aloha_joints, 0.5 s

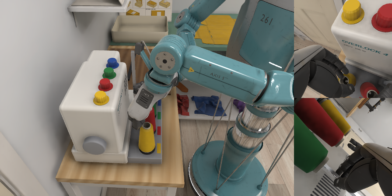R joints 31 31 -70 103 -56 -50 4, 532 -114 206, 92 -39 1, 39 92 -4, 5, tips 14 36 125, 21 56 126, 4 56 126. L joints 64 2 -54 62 42 -86 79, 559 -10 201, -29 -44 -85, -80 -38 46, 24, tips 15 -27 124, 21 -66 126, 4 -67 125. Torso joints 408. Base. Camera 722 368 624, -31 -68 -66, -91 42 0
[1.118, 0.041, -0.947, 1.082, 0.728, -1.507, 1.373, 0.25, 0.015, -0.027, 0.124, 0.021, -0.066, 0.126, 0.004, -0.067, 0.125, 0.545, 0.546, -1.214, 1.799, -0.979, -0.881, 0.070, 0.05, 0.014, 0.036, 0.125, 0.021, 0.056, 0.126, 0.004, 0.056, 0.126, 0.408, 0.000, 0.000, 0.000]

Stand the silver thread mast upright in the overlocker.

[1.119, 0.040, -0.947, 1.080, 0.728, -1.507, 1.373, 0.25, 0.015, -0.027, 0.124, 0.021, -0.066, 0.125, 0.004, -0.067, 0.125, 0.548, 0.538, -1.240, 1.754, -1.018, -0.880, 0.125, 0.00, 0.015, 0.055, 0.118, 0.020, 0.047, 0.123, 0.004, 0.048, 0.122, 0.407, 0.000, 0.000, 0.000]
